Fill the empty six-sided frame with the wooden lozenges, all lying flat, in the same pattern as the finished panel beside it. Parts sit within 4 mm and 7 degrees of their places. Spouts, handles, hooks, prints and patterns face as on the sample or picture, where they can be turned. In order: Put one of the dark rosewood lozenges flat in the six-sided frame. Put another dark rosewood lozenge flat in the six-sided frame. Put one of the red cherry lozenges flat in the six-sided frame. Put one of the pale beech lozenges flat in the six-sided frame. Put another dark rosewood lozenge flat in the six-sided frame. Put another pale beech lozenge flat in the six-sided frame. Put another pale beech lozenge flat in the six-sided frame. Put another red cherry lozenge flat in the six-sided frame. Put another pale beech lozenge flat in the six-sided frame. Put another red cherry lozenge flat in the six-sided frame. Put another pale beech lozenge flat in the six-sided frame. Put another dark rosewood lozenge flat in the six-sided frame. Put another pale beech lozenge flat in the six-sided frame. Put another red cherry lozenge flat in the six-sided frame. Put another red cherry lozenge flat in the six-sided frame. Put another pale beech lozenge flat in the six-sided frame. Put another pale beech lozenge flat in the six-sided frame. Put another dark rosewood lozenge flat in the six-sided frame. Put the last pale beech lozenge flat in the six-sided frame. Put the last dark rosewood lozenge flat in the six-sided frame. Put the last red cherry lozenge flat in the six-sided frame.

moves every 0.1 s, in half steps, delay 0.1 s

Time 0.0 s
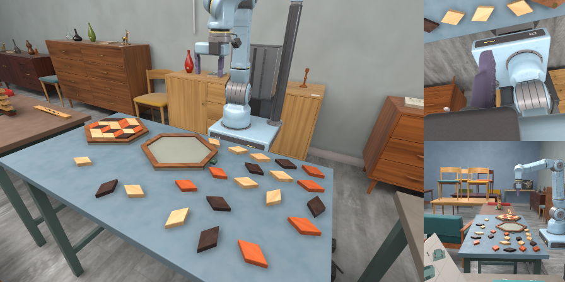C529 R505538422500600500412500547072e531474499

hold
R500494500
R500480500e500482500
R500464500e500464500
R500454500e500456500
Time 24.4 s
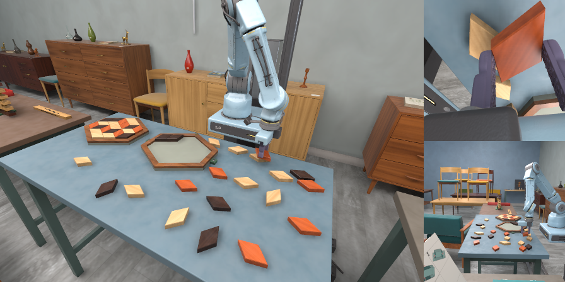C529 R549605417501600500446501416041e521483444

R396500523500512500500
R398500524500512500500
R398500524499512502500
R399500522499512502500
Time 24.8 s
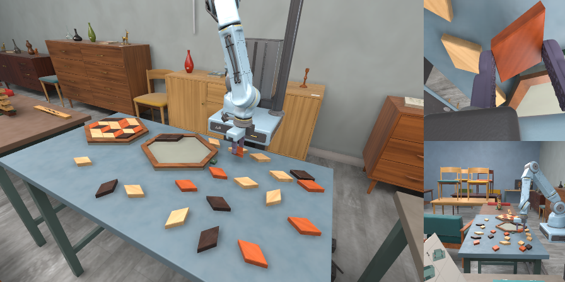C529 R526605423501600500439501421041e508481452

R399500522502510501500
R396500523502510501500
R397500521500512500500
R399500522500512500500
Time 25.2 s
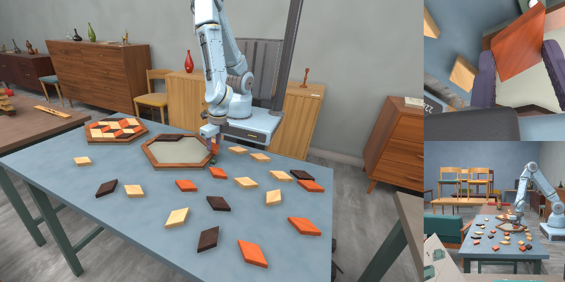C529 R504605428500600500432501426041e495480460

R398500524500512500500
R399500522500512500500e440512552
R397500521499512502500e443514551
R396500523499512502500
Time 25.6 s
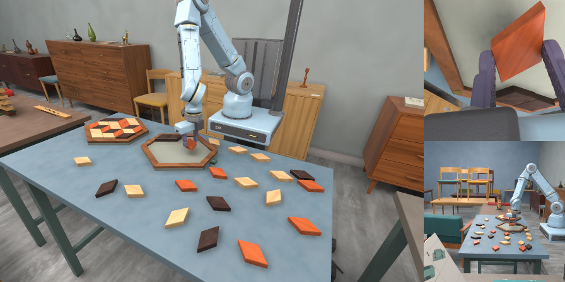C529 R481605432501600500426501433041e482482471

R398500524500512500500
R401500523500512500500
R404502521500510500500
R415504518500510500500
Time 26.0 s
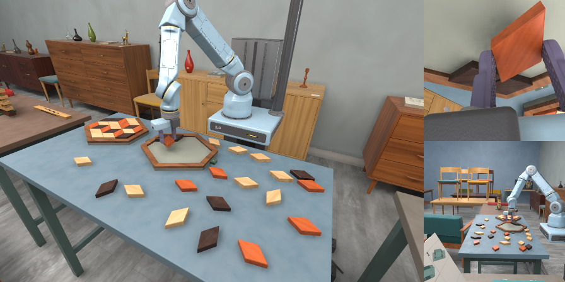C529 R459606438501600500420500440041e471486482

R431508515502512501500
R453508511501510503500
R473508508499508502500
R486506504
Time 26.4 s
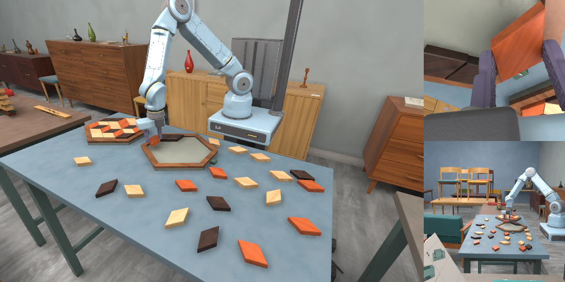C529 R445607441500600500416500446041e465491486

hold
hold
hold
R500510500
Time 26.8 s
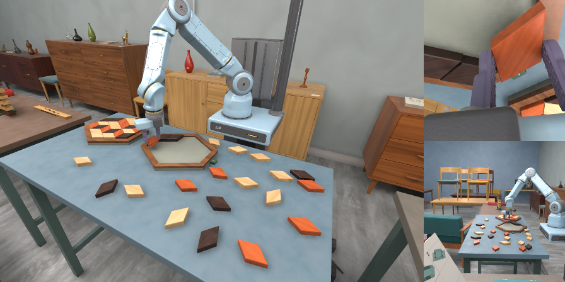C529 R444608441500600500415500447041e464491487

R499520502
R496522503
R496516503
R496512503
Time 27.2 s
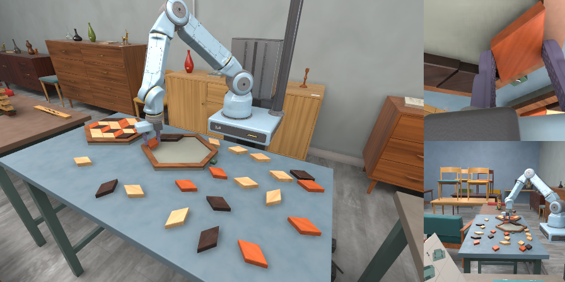C529 R444612441500600500415500447041e462493485

R499508502500500500510
R500504500500500500505
hold
hold
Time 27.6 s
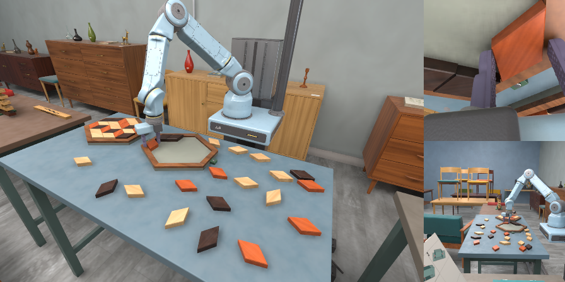C529 R444613442500600500415500447047e461494485

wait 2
R504488502500498500500
R501476503500498500505
R479476493500496500500
R450482479500494500500
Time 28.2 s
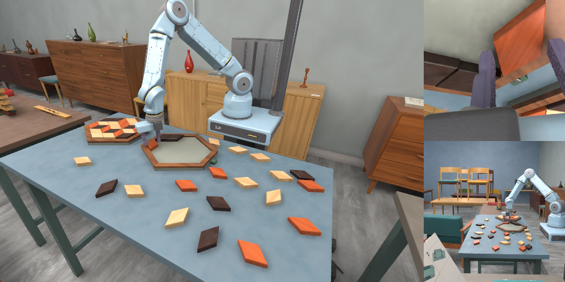C529 R444611442500600500415500447048e462493486

R425488466500492500500
R410494460500492500500
R400498457500494500500
R399500456500494500500
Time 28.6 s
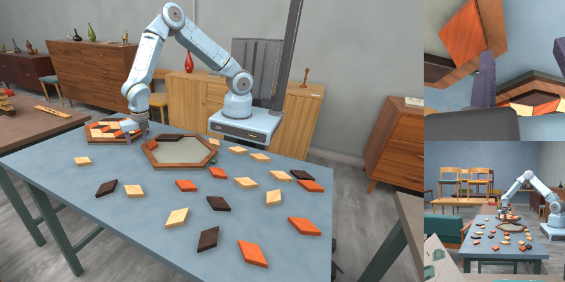C529 R429608435500600500418500442052e457499486

R400500457500492500500
R401502455500492500500
R407502458500494500500
R414504462499494502500
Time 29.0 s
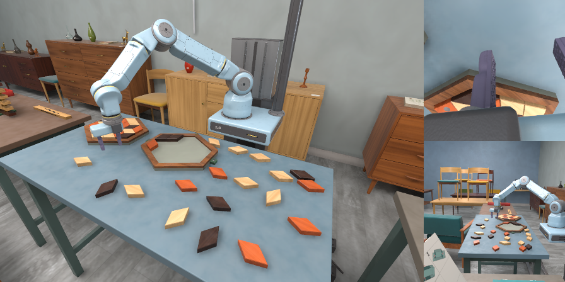C529 R407608426501600500422501438052e449514480

R421508466501494503500
R429512468501492503500
R445514475499494502500
R463516484500496500500
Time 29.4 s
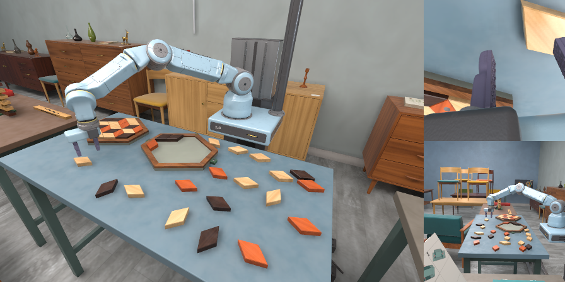C529 R389610418500600501425501434052e445531470

R481512494500496500500
hold
hold
hold
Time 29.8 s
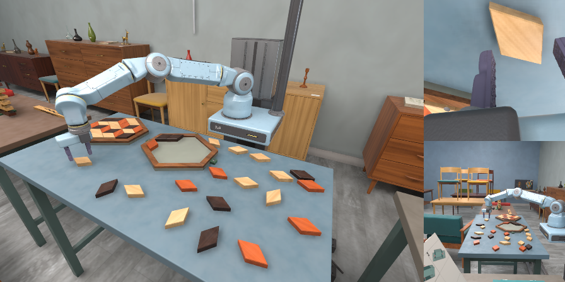C529 R384612416501600501427501432052e445540466

R498502499
R497514496
R497528496
R499522497
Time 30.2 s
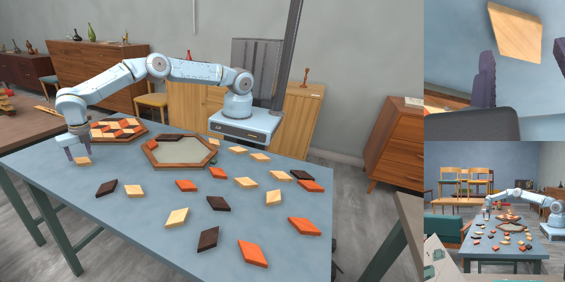C529 R384613416500600501427501432052e445541466

hold
hold
R500500500499500502460
R500500500499500502460
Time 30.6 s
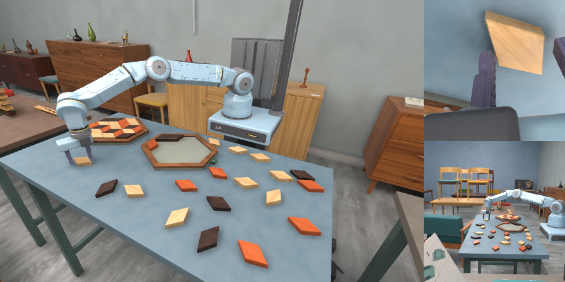C529 R384616415500600501427501432052e444543465

R500500500500500500460
R500500500501500498460
R500500500500500500490
R500502500500500500490
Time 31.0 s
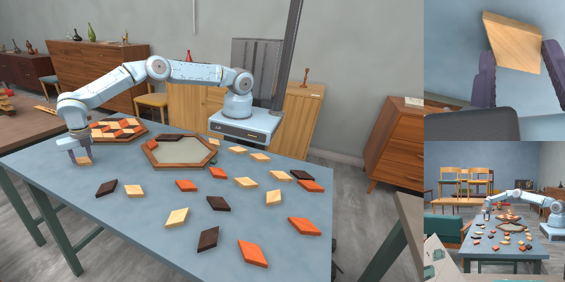C529 R384616415500600500427500432042e444543465

R500498500500500500490
R502478501
R507458504500502500500
R526454512500504500500e502440530
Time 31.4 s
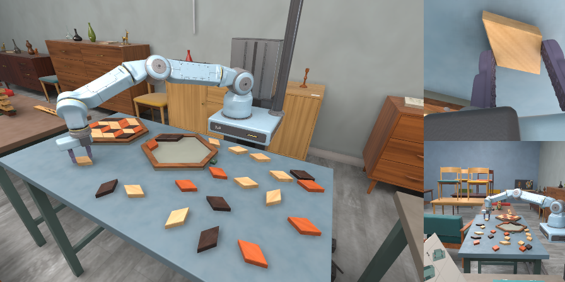C529 R384614415500600500427500432041e445541466

R546464520500506500500
R562476529500506500500
R574486531
R583494536501504498500
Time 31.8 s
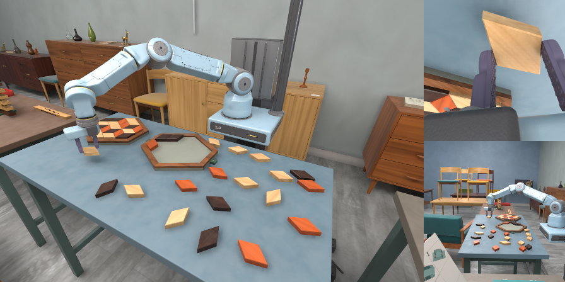C529 R393606419500600500424500435041e446525474

R592498541501508498500
R600500543500508500500
R601500544500506500500
R600500546501506498500
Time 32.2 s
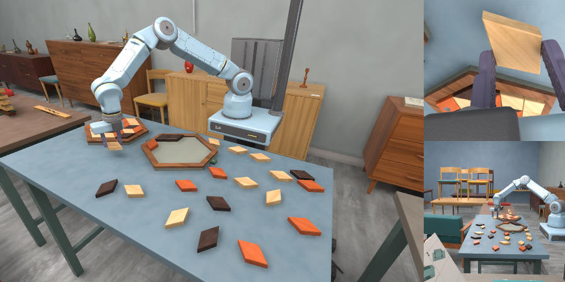C529 R413605428499600500421500438041e452508483

R599502545501506498500
R600502543501506498500e536450522
R598502542501506498500
R588504539500506500500
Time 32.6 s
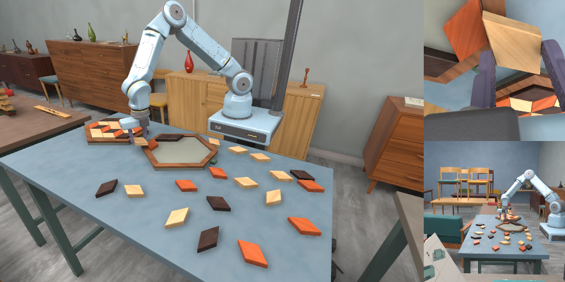C529 R435605438500600500418500442041e460495488

R576506532500506500500
R556508523501506498500
R536510517
R519508511500502500500
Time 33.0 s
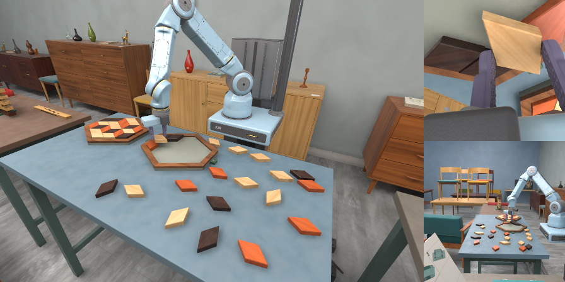C529 R451606445500600500416500446041e467487488

hold
R501500498
hold
hold
